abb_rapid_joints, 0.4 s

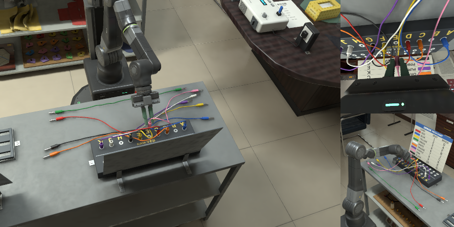R joints -14 19 89 -19 30 27, 644 46 134, 70 0 -72, -1 100 0, 14. Torso joints 227. Base. Camera 1375 -250 1232, -54 29 -79, 33 94 12
MoveAbsJ [-14.2,18.7,88.8,-19.1,30.4,26.5], vmax, fine, tool0;
g_MoveTo 13.7;
Set_torso [227.0];
Set_base [0.0,0.0,0.0];

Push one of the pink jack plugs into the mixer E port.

MoveAbsJ [-13.6,21.6,90.1,-21.7,25.9,28.9], vmax, fine, tool0;
g_MoveTo 0.0;
Set_base [-0.1,0.0,0.0];
